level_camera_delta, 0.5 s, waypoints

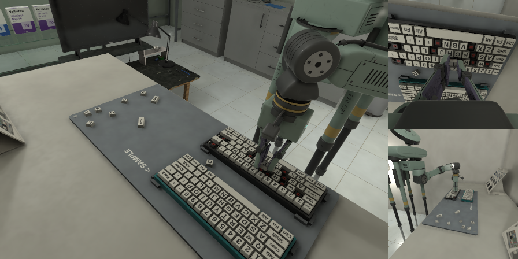R 199 373 372, 0 100 0, 79 0 -62, 15. Camera 440, 5 62 78, 100 -8 0

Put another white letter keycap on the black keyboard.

R510500490500513500498
